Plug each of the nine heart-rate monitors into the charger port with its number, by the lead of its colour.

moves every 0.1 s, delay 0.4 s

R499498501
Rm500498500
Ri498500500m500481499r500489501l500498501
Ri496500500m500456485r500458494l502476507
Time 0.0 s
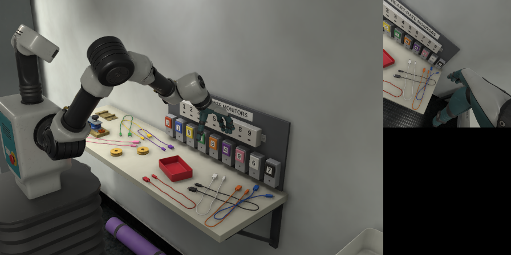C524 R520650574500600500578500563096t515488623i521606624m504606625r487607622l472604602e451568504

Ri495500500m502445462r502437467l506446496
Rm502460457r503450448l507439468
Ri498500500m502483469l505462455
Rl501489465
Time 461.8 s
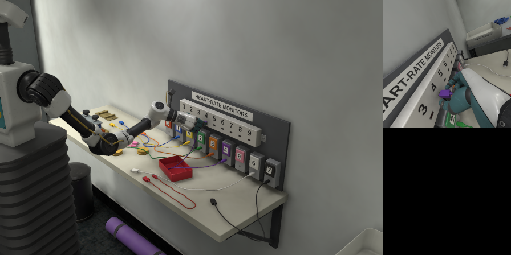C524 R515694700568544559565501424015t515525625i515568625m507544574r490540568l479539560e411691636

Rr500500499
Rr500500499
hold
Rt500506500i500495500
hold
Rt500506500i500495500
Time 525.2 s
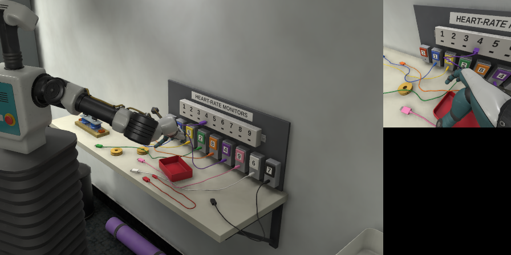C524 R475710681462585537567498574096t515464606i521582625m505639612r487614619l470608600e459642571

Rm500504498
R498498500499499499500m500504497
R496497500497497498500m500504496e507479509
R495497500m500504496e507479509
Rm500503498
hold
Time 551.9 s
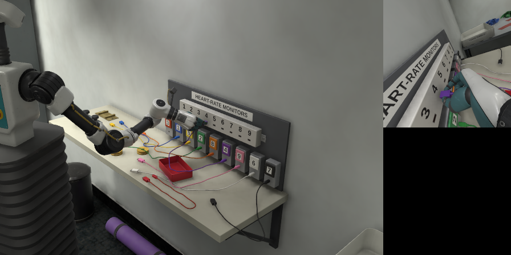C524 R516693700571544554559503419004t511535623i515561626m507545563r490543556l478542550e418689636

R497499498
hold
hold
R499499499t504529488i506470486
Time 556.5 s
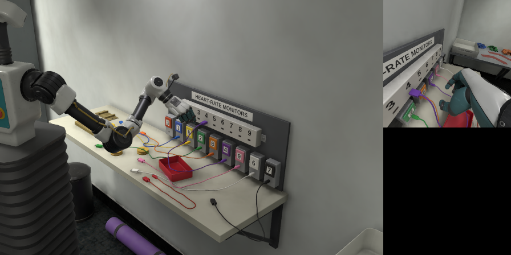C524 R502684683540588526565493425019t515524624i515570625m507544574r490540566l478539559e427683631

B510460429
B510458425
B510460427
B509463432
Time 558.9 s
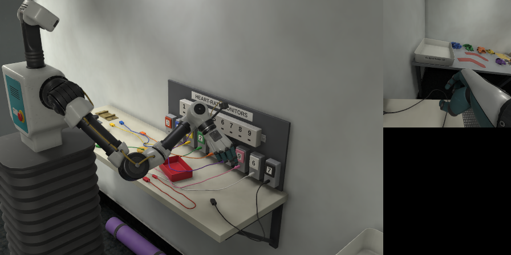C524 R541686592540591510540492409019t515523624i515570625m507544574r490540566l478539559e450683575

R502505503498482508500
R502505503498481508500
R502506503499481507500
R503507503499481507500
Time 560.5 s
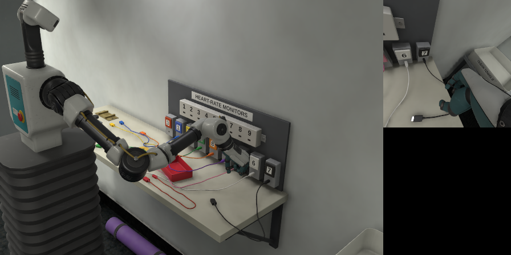C524 R545702598488597523599514491019t515523624i515570625m507544574r490540566l478539559e454670556

R500530508515489495500
R500535509515493494500
R499535510513497495500
R498528509510500497500
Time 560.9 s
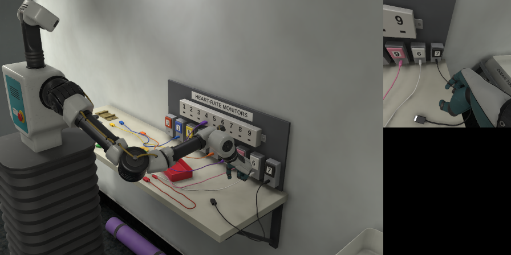C524 R546709601483593533598512516019t515523624i515570625m507544574r490540566l478539559e454668553

R498515506
hold
hold
R498498500
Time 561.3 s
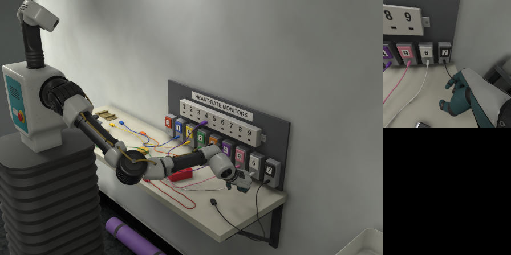C524 R547723604486586549597501526019t515523624i515570625m507544574r490540566l478539559e452672555

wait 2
R488502500
R476506500
R465510500
R462510500
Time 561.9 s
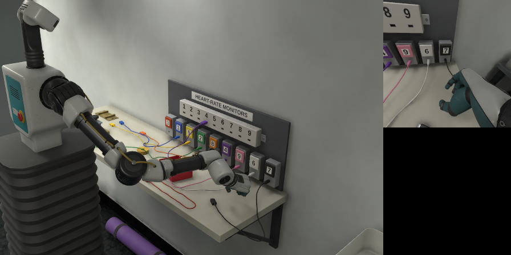C524 R546726605487585551597500525019t515523624i515570625m507544574r490540566l478539559e451674557

R462512500
R467514501
R478516501
R489517501
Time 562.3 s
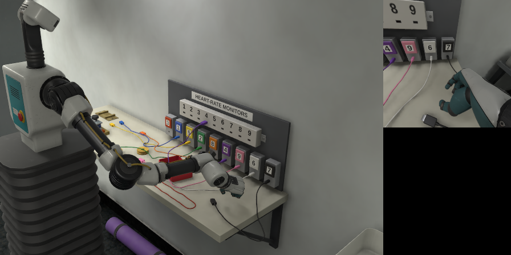C524 R539729605487585551597500525019t515523624i515570625m507544574r490540566l478539559e446674549

R497515501
R499513502
R499507501
hold
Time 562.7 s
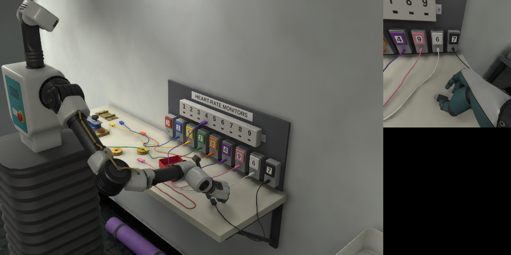C524 R526735605487585551597500525019t515523624i515570625m507544574r490540566l478539559e438673540

R499499500500500500500
hold
hold
R499498501t500504500i500496500
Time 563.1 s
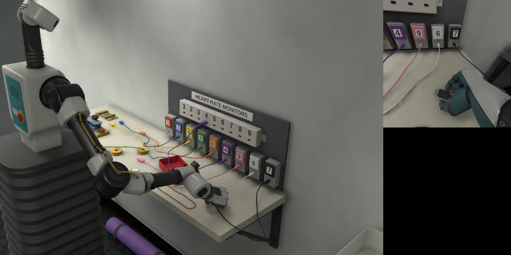C524 R526740605487585551597500525019t515523624i515570625m507544574r490540566l478539559e437677543

hold
Ri500496500
Rt499503500i500496500
Rt499503500i500496500
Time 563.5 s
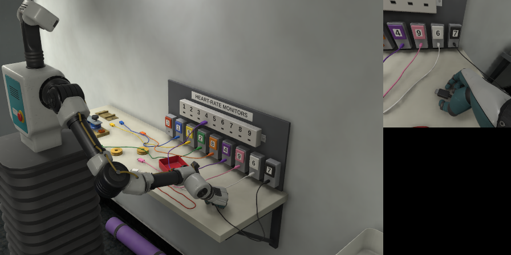C524 R526740605487585552597500525018t516524624i515570625m507544574r490540566l478539559e437677543

Rt499503500i500495500
Rt500504500i500495500
Ri500495500
Rt500505499i501494498
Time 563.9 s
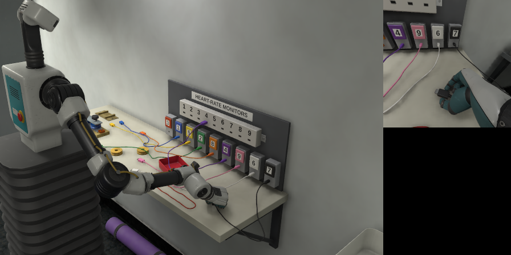C524 R526740605487585551597500525011t515528624i515565625m507544574r490540566l478539559e437677543

Rt501517494i503483493m500500498r500500497l500501498
Rt503528488i505473487m500500497l501500497
Rt504531487i506472486m500500497r500500497l501501497
Ri505471486m500500497r500500497l501501498
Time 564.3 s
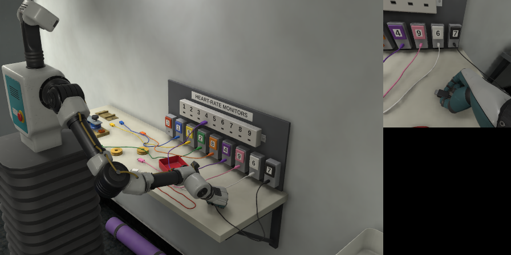C524 R526740605487585551597500525008t515530625i515561626m507544574r490540566l478539559e437677543

Rm500500497r500500497l501500498
Rt502523491i504477490m500500497r500500497l500500498
Rt502515495i502485494m500500497r500500497l500500498
Rt502513496i500487495m500500497l500500498
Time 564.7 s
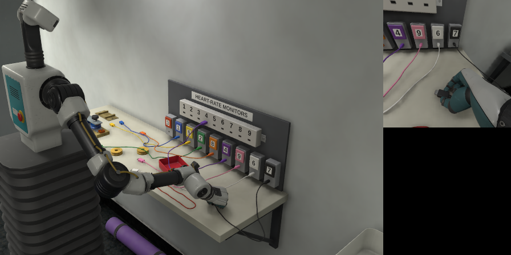C524 R526740605487585551597500525005t515532624i516560625m507544571r490540563l479540556e437677543

Ri499486495m500500497r500501497l500501498
Rm500500497l500501498
R499499501
Rm500501498r499501499l500501499
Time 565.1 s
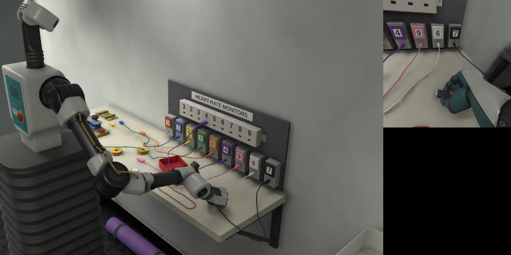C524 R526740605487585551597500525005t515532624i518560625m507544567r490540559l479540554e437677543

hold
hold
Rr500501499
hold
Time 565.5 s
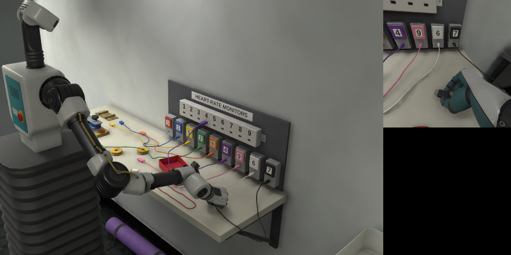C524 R526740605487585551597500525006t515531624i516560625m507544564r491541557l479541552e437677543

hold
R499486505497496498500
R500471509495493496500
R500455515491491494500t502515495i503485494
R500448519489491493500
R499444526488493492500t502514496i502486495
R499447530490498491500t502517494i502483494
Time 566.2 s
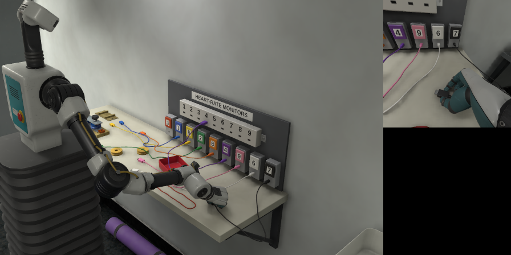C524 R526739606486585550596500527006t515531624i516560625m507545563r490543556l478542551e437677543

R498450534493506491500t502514496i501487496
R498455534497512491500t502517495i502483494
R498462532501517493500t502515495i502484494
R499472527505518495500t502518494i503481493
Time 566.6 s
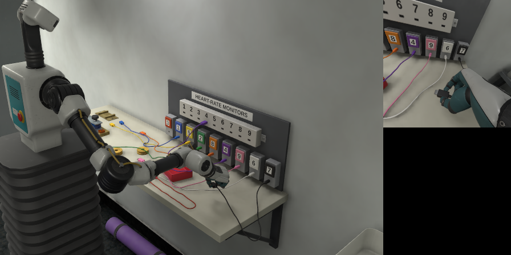C524 R526721612489593536592496538006t515531624i516560625m507545563r490543556l478542551e442669540

R499479524507519497500t503521492i504478491
R499483521508519498500t503524491i505475490
R499484520508519500500t503521492i504479491
R500486519508519501500t501514496i502486495r500501499
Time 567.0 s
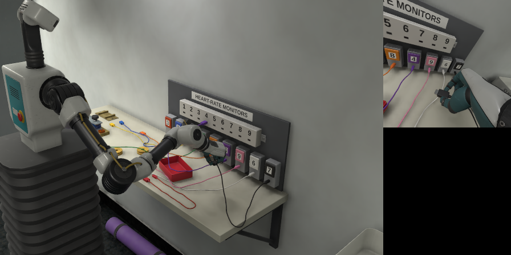C524 R527705623503595531595488529006t516532624i515560625m507545563r490543556l478542551e442679550

R500488519508518501500t501513496
R500490518508518501500
R500490517508518502500
R500491518508519503500
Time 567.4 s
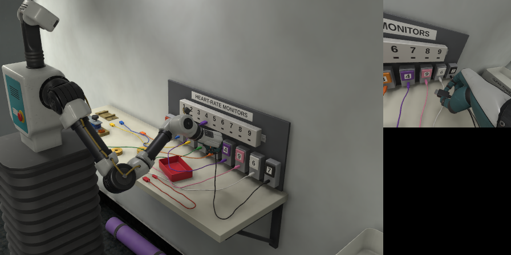C524 R527696633517591538599483498006t516532624i516560625m507545563r490543556l478542551e439690568

R501491519508519503500
R501493520507519503500t502515495i503485494
R502494522505520503500t501514496i502486495
R503496524504520503500
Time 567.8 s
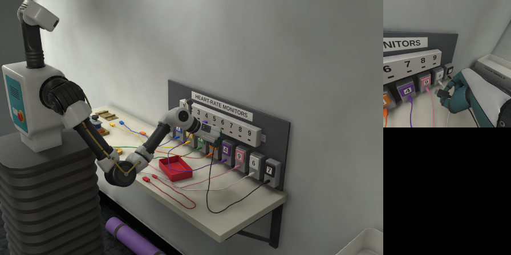C524 R528692641525587543595487471006t516531624i516560625m507545563r490543555l478542551e436696587

R506498529503520503500
R508503531501518503500
R509507530500513503500
R509510524499507502500
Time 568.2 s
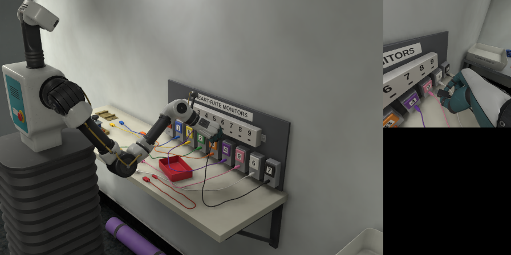C524 R529689648533584544584495446006t516531624i516560625m507545563r490543555l478542551e435695606

R506507513
hold
hold
hold
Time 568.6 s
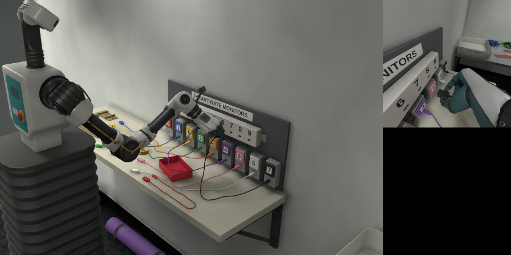C524 R533691660539584537569500427006t515531624i516560625m507545563r490543555l478542551e435688624

hold
hold
R505499507502502498500
R511500511503503497500
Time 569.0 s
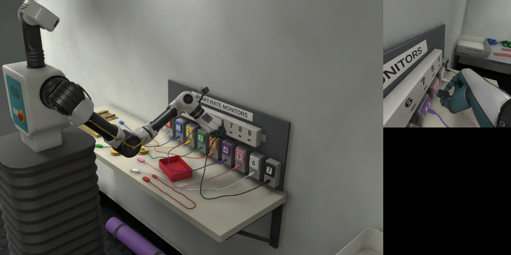C524 R535693663539585536567500426006t515531624i516560625m507545563r490543555l478542551e436686627

R512500512
R509499509501501499500
R506498507
R503498505
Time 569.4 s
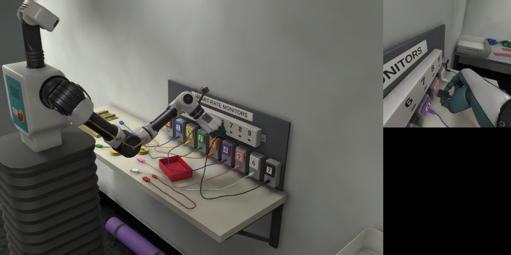C524 R536693664540584536567500426006t515531624i516560625m507545563r490543555l478542551e436685627

R502497504500501499500
R501498503501503500500
R502498504501505501500
R502498505501506501500t503517494i503483494
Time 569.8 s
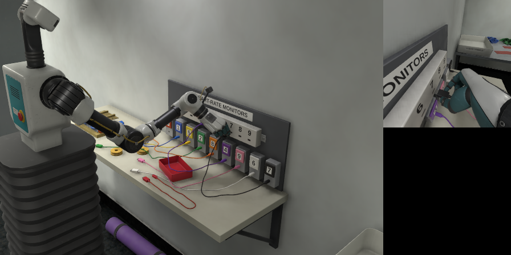C524 R540694668543583537565500424006t515531624i516560625m507545563r490543555l478542551e439682630

Rt504521493i504480492
Rt505523491i504477490
Rt506526490i504474488
R500498504501500500500t507527489i502470486
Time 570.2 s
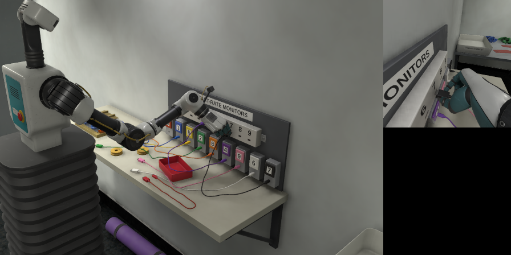C524 R542693669544582536562501422006t514531624i516560625m507545563r490543555l478542551e440680632

Rt507527488i500468484
Rt509528488i504469485
Ri506469485
R500499503500500500500
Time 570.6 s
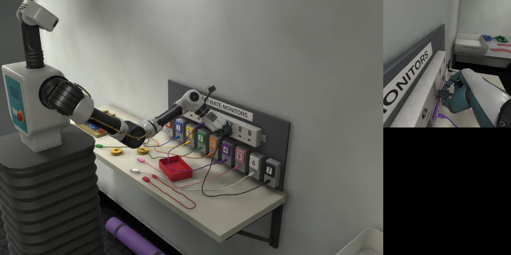C524 R542693669545583534559502419004t514534623i522561626m507545563r490543555l478542551e441678633

R501498504500501502500
R501498506500502503500
R502499506500503503500
R503500507499503503500
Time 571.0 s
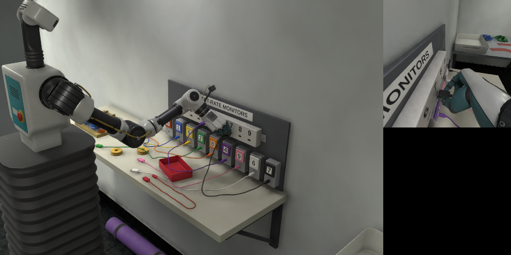C524 R542693670545583534559502419005t513533623i515561625m507545563r490543555l478542551e441678633

R503499507500502503500
R503498507500502502500
Rt510528487
hold
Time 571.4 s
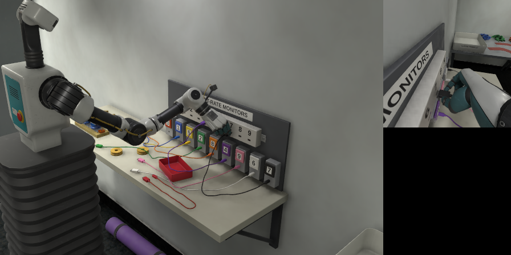C524 R542693670543584533556503417005t512533623i515561625m507545563r490543555l478542551e442675635

hold
R501499503499494499500t511528488i506470486
R500499500499490497500
R499500499504490492500
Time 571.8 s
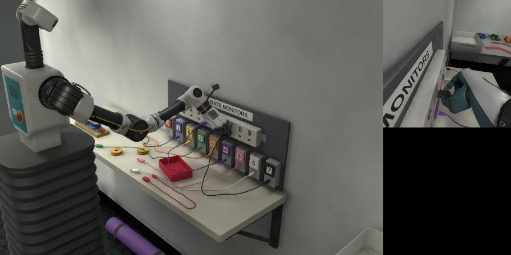C524 R542693670541586530553504416004t512534623i515561625m507545563r490543555l478542551e444672636

R498501500509494487500
R497501500512497484500
R498501500513498483500
R498501500514498483500
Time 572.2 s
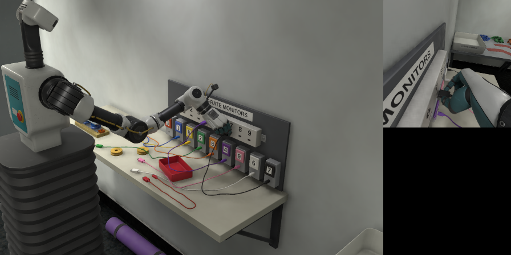C524 R542693670540586532559502419005t514533623i515561625m507545563r490543555l478542551e443675635

R498501500514497483500
R498501500514497483500
R499500500513497484500
R499498501509498489500
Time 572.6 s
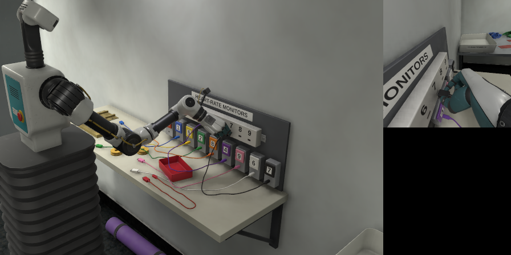C524 R542693670553572545564501423005t516533623i515561625m507545563r490543555l478542551e436686628

hold
hold
hold
R500495504502502499500
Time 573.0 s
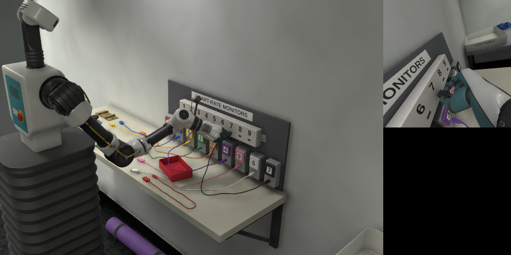C524 R542694669565550558566500425005t516533623i515560625m507545563r490543555l478542551e429694619

R502495505502504500500
R503495506502505500500
R504495507502504500500
R504493508
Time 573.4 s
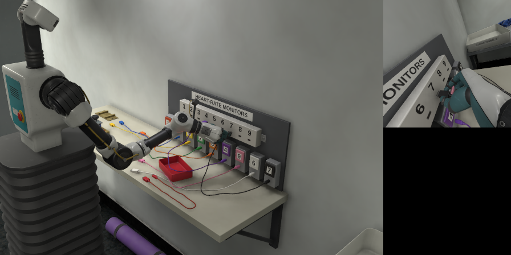C524 R542694669566545559567500425005t516533623i515560625m507545563r490543555l478542551e429695618

R505492508501502499500
R505494508t504530487i506468484
R504497508
R504499508
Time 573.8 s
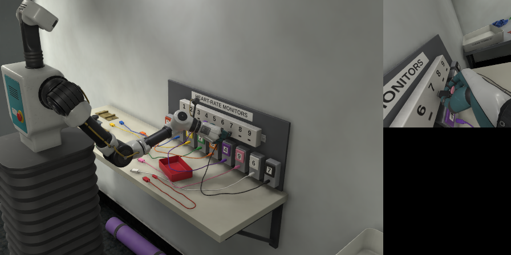C524 R542694670569545556562502422005t515533623i515561625m507545563r490543555l478542551e429693621

R504500508501500499500
R505498508
R505495508
R505493507
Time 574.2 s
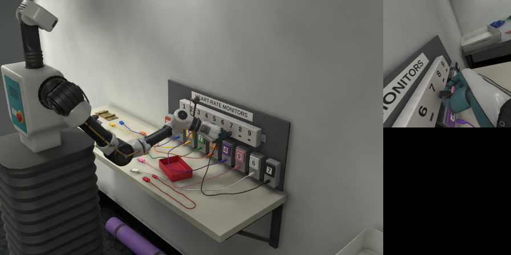C524 R542694670571545554560502420004t512534623i516561625m507545563r490543555l478542551e430692622

R506492507501500499500
R506494507
R506497507
R506501507
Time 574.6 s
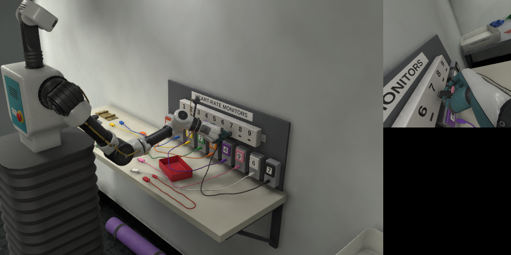C524 R542694670571546554560503420004t512535623i516561626m507545563r490543555l478542551e430692622

R505501507
R505499508
R504497508
R504496508
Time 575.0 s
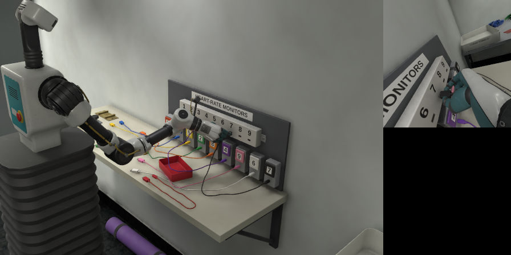C524 R543694670571545554559503419004t511535623i516561626m507545563r490543555l478542551e430692623

hold
hold
R501498504500496498500
R498498501499494497500
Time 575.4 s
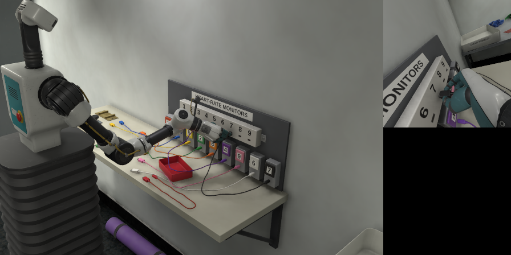C524 R543694670571545554559503419003t511536622i516562626m507545563r490543555l478542551e430692623

R498498500499495498500
hold
hold
R498497503
hold
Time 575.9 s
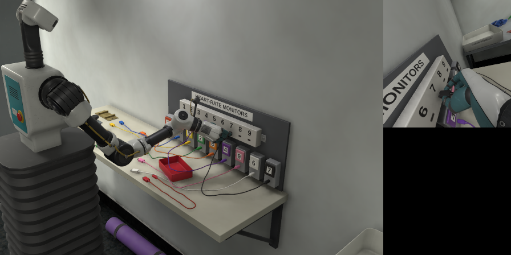C524 R543694670569545556562502422003t512536622i516563626m507545563r490543555l478542551e430693621

hold
Rt505524491i505469486m500500501r500500501
Rt503512496i502482493m500498503r500497503l500499501
Rt502497501i500499499m499499506r500496506l500499504
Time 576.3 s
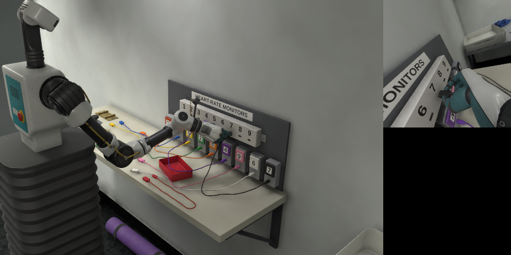C524 R543694670569545557563501423003t513535623i516562626m507545563r490543555l478542551e429693620

Rt502491501i500505499m499499506r500498509l501498505
Rt502490502i500505500m500500505l500499504
Ri500504500m500500502
Rt501498500m500500502r500500502l500500502
Rt500501500i500499500m500500502
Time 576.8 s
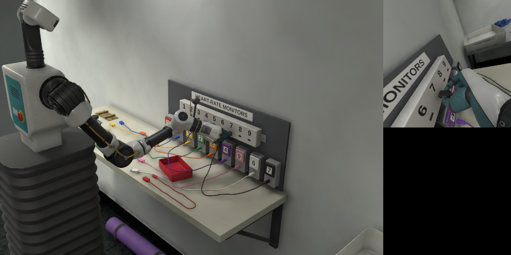C524 R542694670569545557563501423004t513534623i515563626m507544566r490540559l478541552e429693620

R498498499500499499500i500499500m500500502r500500502
Rm500500502l500500501
R498499499m500500502l500500501
R499499499500499500500m500500502l501499502
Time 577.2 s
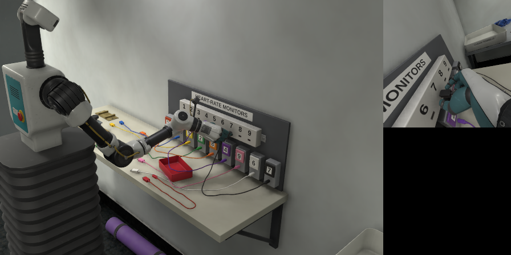C524 R542694671569545557564501423016t515525625i515569625m506544571r490540566l478540557e429693620

R499499499500498500500r499500500
hold
R498498499499498499500r499501499
Rr500501499
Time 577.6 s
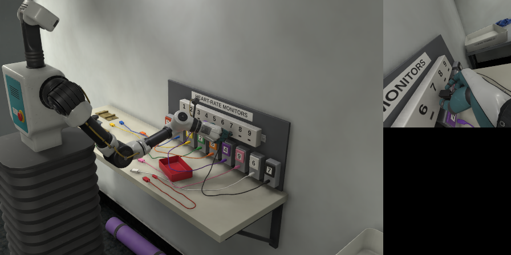C524 R542694670568544558564501423014t515526625i515568626m506543573r490540567l478540559e429694620

hold
hold
hold
hold
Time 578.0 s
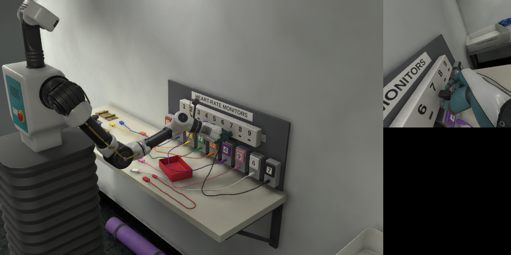C524 R542694670567544559566500425014t515526625i515568626m506543574r489540567l479539560e429694619

hold
R498498499
hold
Rr500499500
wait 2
Rt500506500i500495500
hold
Rt500506500i500495500
Rt500506500i500499500
Rt500505500
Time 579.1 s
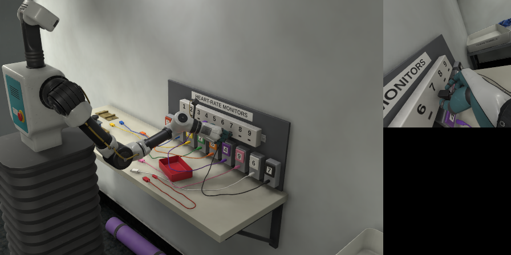C524 R542694670567544560567500425014t515526625i515568626m506543574r490540566l479539560e429695618

Rt501507498i501492498
Rt502519493i503478493m500500497r500501498l500500498
Rt503529486i505468486r500500497
Rt504532484i507466484m500500497r500500497l501500497
